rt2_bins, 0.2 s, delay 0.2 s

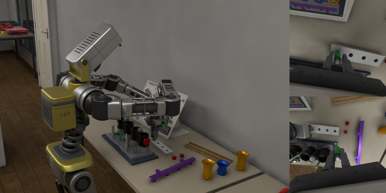R 480 -100 216, 0 0 -100, 27 -96 0, 17. L 535 67 51, 0 -1 -100, -6 -100 1, 28. Base. Camera -533 -1413 931, 53 79 -33, 83 -55 2

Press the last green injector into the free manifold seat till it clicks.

0 126 128 128 127 129 126 254 128 128 130 128 128 128 254 128 128 128
